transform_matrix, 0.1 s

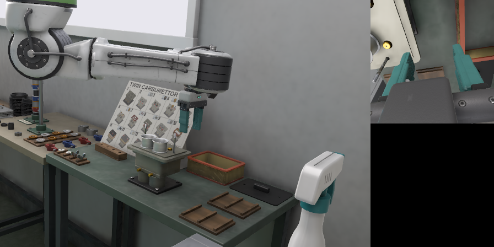R 850 -10 989, -1 0 -100, 100 1 -1, 58. Base. Camera -104 -782 1306, 75 62 -24, 65 -75 8
matrix: -0.011 1.000 -0.007 0.850 1.000 0.011 -0.001 -0.010 -0.001 -0.007 -1.000 0.989; gripper: 0.058
base: 0.000 0.000 0.000

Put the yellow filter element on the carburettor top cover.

matrix: -0.011 1.000 0.001 0.889 1.000 0.011 -0.002 -0.025 -0.002 0.001 -1.000 0.955
